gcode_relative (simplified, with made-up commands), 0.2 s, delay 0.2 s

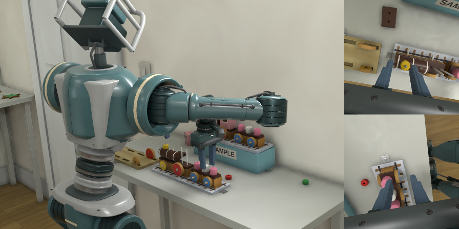R 296 -191 112, -1 0 -100, -99 10 1, 35. L 365 79 148, 23 -2 -97, -10 -99 0, 34. Base. Camera -914 -1175 762, 70 66 -29, 67 -74 -6

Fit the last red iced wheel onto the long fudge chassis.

T2 G91 G1 X7.4 Y35.1 Z-20.0 A-0.1 B-0.8 C0.0 S63.0
